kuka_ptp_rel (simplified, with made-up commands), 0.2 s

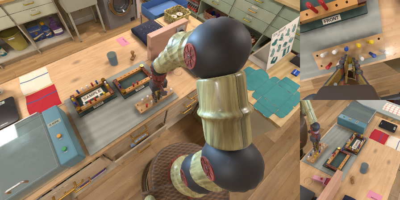R joints -3 2 38 105 0 35 -7, 489 28 71, 0 0 -100, 18 -98 0, 11. Torso joints 246. Camera 42 177 841, 49 -11 -86, -22 -97 0

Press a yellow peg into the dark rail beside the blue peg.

PTP_REL {A1 -0.02, A2 -1.18, A3 -0.92, A4 0.35, A5 -0.02, A6 1.73, A7 0.04}
GRIP(0.0)
